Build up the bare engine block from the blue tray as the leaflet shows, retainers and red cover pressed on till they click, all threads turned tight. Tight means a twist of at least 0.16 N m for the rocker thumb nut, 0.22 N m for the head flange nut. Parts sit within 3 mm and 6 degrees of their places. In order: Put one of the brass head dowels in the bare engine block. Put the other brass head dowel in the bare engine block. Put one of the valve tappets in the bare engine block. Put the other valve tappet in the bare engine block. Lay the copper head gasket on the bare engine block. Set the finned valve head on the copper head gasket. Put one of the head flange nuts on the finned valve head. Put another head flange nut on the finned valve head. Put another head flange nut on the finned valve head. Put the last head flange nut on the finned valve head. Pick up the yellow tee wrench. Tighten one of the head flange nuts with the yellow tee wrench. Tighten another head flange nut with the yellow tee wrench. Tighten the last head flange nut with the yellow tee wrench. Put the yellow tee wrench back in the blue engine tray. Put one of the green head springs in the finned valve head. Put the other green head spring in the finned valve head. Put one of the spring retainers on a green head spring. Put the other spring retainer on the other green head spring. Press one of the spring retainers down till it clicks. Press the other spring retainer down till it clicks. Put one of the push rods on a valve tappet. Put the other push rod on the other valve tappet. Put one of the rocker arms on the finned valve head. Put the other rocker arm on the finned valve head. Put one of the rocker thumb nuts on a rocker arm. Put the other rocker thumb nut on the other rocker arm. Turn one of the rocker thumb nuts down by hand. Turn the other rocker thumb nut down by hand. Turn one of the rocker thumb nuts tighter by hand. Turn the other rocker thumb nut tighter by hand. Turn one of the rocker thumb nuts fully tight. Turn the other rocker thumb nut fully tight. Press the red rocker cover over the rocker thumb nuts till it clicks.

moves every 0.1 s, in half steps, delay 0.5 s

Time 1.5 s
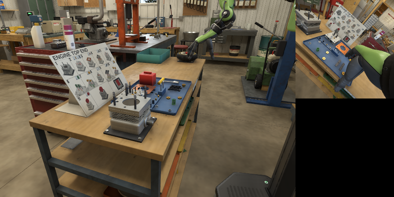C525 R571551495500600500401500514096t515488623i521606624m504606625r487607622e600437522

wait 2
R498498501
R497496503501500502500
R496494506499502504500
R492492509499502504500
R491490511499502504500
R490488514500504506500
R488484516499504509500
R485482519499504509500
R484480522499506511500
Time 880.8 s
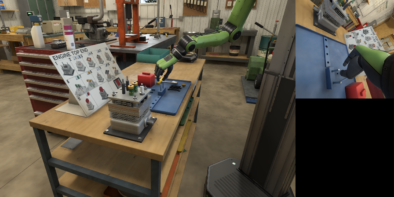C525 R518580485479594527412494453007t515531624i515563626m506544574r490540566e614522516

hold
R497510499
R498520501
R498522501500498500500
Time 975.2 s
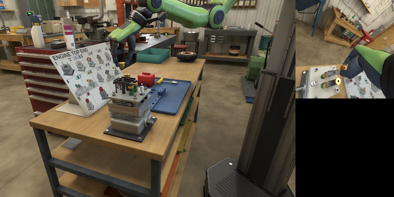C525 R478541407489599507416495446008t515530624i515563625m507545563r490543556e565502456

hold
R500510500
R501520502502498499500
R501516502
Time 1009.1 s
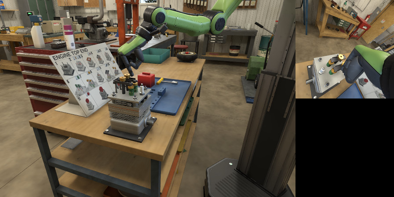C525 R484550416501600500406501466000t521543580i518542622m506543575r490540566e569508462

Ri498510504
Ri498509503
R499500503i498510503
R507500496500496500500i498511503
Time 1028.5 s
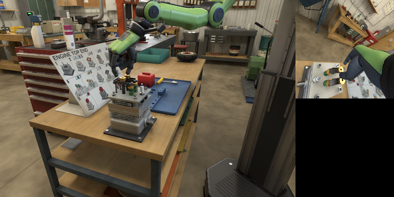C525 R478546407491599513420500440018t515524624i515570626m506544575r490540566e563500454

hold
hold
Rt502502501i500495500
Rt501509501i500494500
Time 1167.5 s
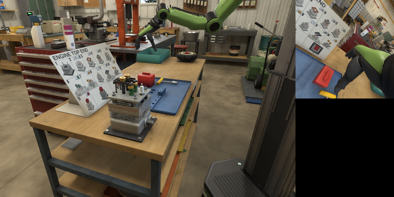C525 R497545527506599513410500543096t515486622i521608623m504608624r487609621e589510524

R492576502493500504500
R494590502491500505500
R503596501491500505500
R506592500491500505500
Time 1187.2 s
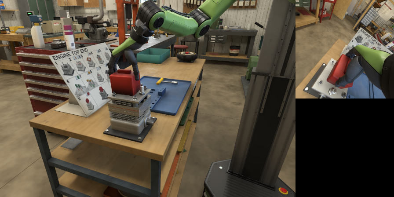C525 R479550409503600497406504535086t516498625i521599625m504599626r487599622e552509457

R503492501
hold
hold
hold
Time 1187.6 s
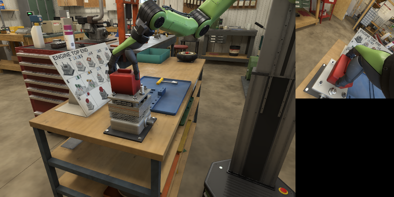C525 R480549409501600496406502535086t516498625i521599625m504599626r487599622e552509458

hold
R500506500498500501500
R500512500
R500516500
R500514500498500501500
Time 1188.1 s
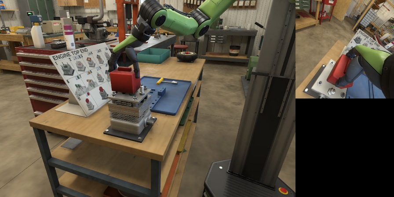C525 R480548409501600496406502535086t516498625i521599625m504599626r487599622e552509459

hold
hold
hold
hold
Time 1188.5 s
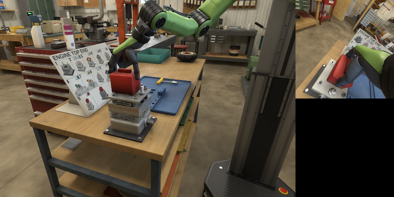C525 R480550409501600496406502534086t516498625i521599625m504599626r487599622e552509459

hold
R500512500
R500522500499500498500
R500528500
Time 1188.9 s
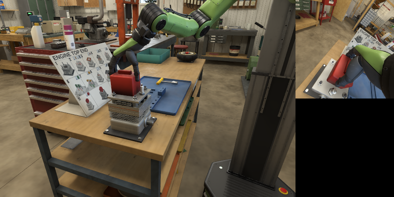C525 R480551410500600495406502534086t516498625i521599625m504599626r487599622e553510459

R500536500499500496500
R497546499
R497552499
hold
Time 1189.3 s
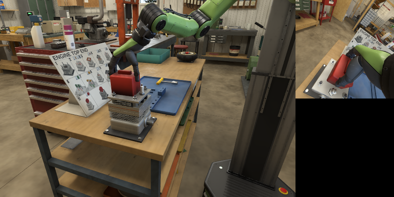C525 R480551410500600495406502534086t516498625i521599625m504599626r487599622e553510459

R496550499
R496550499
hold
hold
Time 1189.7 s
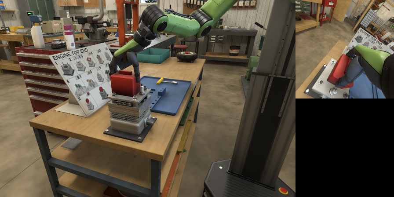C525 R480552410498600493406501534086t516497625i521599625m503598626r487598622e553510459

R497536499
R497524499503500495500
R497512499
R499502498501502497500
R499502498
R499502498
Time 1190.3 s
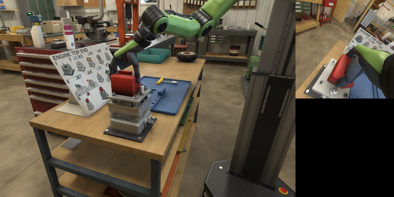C525 R480552410498600493406501534086t516497624i521599625m504598626r487598622e553510459

hold
hold
hold
R499496496
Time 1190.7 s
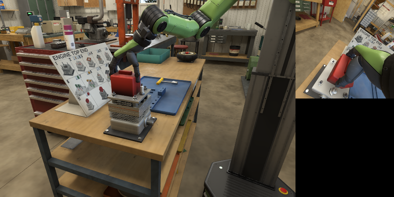C525 R480552410499600494406501535086t516497624i521599625m504598626r487598622e553510460

R499494496
R499492496
hold
hold
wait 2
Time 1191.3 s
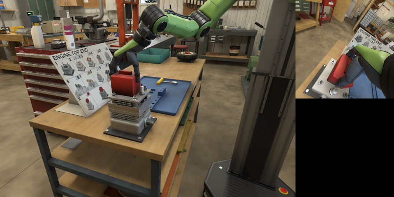C525 R480552410499600494406501535086t516497625i521599625m504598626r487598622e553510460

R499498496t501529500i499484502m500492500r500496500
R499500496t499500500i500500501m500500501r500501500
Rt500499500i500501500m500502500r500502500
Rt500498500i500501500m500503500r500503500
Rt500498501i500501500m500504500r500504500
Rt500494499i500506498m500508498r500508499
Rt500491497i500508497r500507498
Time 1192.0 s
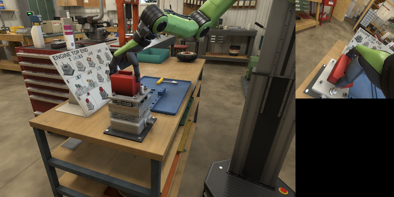C525 R480552410499600494406501535087t516497624i521599625m504598626r487598622e553510460

Rt500492497i500507497m500505498r500505498
Rt500497498i500502499
Ri500499500
Ri500498501
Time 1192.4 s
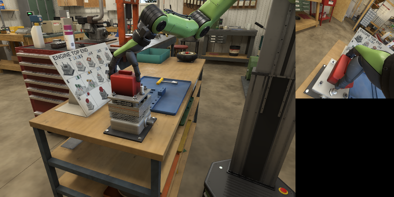C525 R480551410499600494406501535096t515492624i521603625m504602626r487602622e553510460

Rt501500500
R500496500t499500500
R500478500504500499500t499500500
R501458502506500498500
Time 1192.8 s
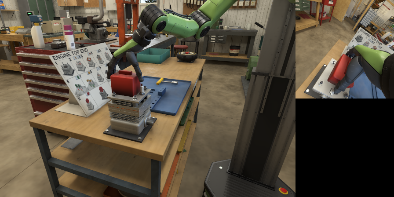C525 R480552409500600494406502535096t516484621i521610622m504609624r487609620e553510459

R502444508506500500500
R507440521509502503500
R517440539511502507500
R526442555512502511500
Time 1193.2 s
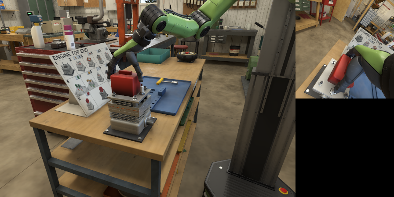C525 R480551409500600494406502535096t515485621i521609623m504609624r487609620e553509459

R536442560514502512500
R541444556514502512500
R540454546512500511500
R534464533509500510500
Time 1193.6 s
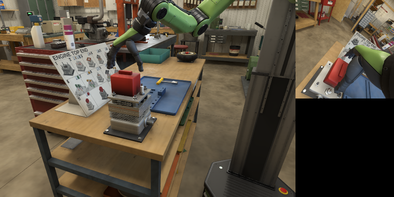C525 R480541411499600499407499535096t515485621i521609623m504609624r487609620e551507460

R521480519506500504500
hold
hold
hold
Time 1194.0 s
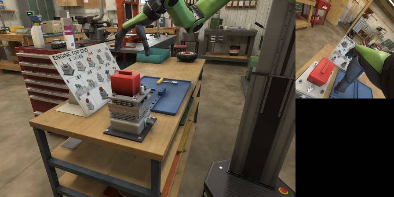C525 R488527425489599510408486536096t515485621i521609623m504609624r487609620e549504476

hold
hold
hold
hold
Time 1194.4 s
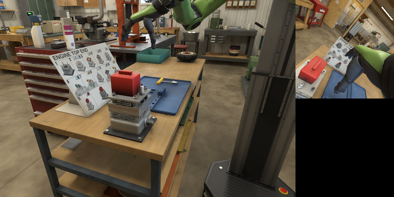C525 R491523429485598513408481535096t515485621i521609623m504609624r487609620e549503479

hold
hold
hold
hold
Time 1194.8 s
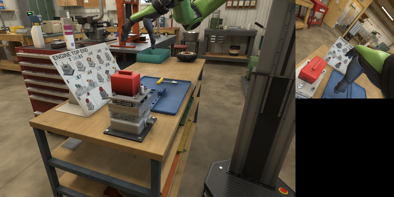C525 R491523428485598513408482535096t515485621i521609623m504609624r487609620e549503479

hold
hold
hold
hold
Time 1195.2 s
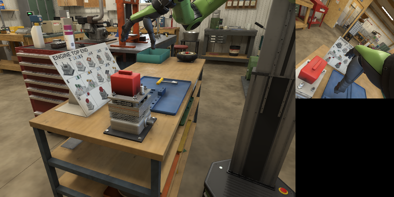C525 R491524428485598513408482535096t515485621i521609623m504609624r487609620e549503479

hold
hold
hold
hold
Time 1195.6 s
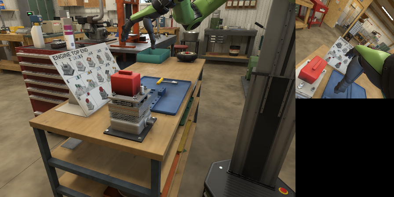C525 R491523428485598513408482535096t515485621i521609623m504609624r487609620e549503479

done
